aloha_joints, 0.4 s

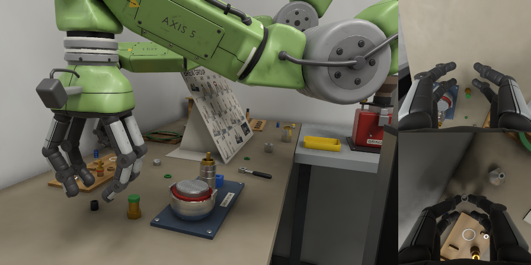R joints 0 28 36 23 135 99 -47, 651 -255 44, 8 -24 -97, -95 -31 0, 8, tips 18 -12 147, 18 12 147, -18 19 147, -18 -19 147. L joints 11 -19 69 64 117 151 -79, 467 271 130, 0 0 -100, 100 -10 0, 32, tips 18 24 146, 18 -24 147, -18 -24 146, -18 24 147. Torso joints 793. Base. Camera 304 630 287, 9 -97 -22, -99 -10 3
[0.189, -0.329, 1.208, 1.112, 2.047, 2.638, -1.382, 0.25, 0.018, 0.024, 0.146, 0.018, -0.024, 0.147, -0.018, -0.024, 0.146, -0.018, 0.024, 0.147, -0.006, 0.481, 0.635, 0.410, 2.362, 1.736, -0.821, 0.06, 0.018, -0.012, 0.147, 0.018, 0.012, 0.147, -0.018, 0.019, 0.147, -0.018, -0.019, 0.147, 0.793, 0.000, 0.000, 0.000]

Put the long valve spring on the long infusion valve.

[0.189, -0.330, 1.208, 1.112, 2.047, 2.638, -1.382, 0.25, 0.019, 0.025, 0.147, 0.018, -0.024, 0.147, -0.018, -0.024, 0.147, -0.018, 0.024, 0.147, -0.009, 0.450, 0.681, 0.420, 2.347, 1.770, -0.843, 0.00, 0.018, -0.005, 0.144, 0.018, 0.000, 0.143, -0.018, 0.020, 0.147, -0.018, -0.019, 0.147, 0.794, 0.000, 0.000, 0.000]
